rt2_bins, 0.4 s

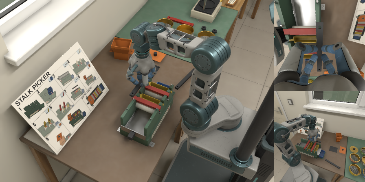R 437 71 184, 0 0 -100, 70 -71 0, 22, tips 0 -20 155, 21 0 156, 0 21 157, -20 0 157. Camera 43 846 1115, 31 -58 -75, -88 -47 0

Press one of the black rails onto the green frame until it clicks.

0 124 131 126 128 128 128 243 128 128 128 128 128 128 128 128 128 128 128 128
